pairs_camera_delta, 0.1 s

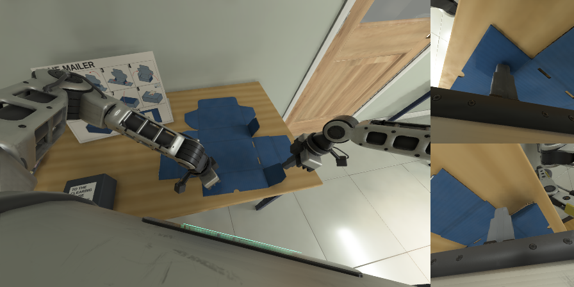R 262 81 529, -28 57 78, -28 73 -63, 0. L -11 132 532, 25 51 82, -53 -64 55, 0. Base. Head 12 56. Camera 536, 0 -56 -83

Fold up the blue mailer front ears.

R: position x=-39 y=+0 z=-10 rotation rx=-0.7 ry=-2.5 rz=+1.3 | L: position x=+1 y=+4 z=+6 rotation rx=-0.2 ry=+0.3 rz=-0.2 | base forward=+0 left=+0 turn_left=+0.0
